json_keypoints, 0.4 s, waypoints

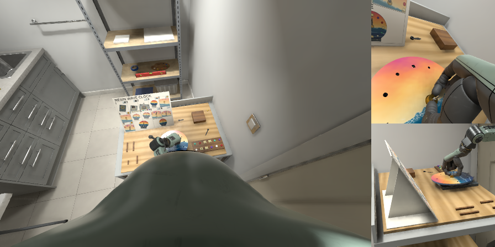R 490 75 58, 1 0 -100, 70 -72 0, 6, tips 23 37 128, 24 71 131, 8 54 76, -13 51 67. Base. Camera 99 -2 968, 53 -2 -85, -4 -100 0
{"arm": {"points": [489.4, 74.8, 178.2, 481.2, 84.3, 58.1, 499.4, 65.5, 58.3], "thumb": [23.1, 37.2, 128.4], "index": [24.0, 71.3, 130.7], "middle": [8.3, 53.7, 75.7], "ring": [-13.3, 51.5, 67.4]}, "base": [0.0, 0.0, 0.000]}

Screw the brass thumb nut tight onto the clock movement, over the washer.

{"arm": {"points": [487.6, 75.2, 177.1, 484.3, 84.3, 57.0, 491.5, 65.7, 57.1], "thumb": [23.0, 42.9, 125.6], "index": [25.2, 64.8, 126.8], "middle": [8.3, 53.7, 75.6]}, "base": [-0.1, 0.0, 0.000]}
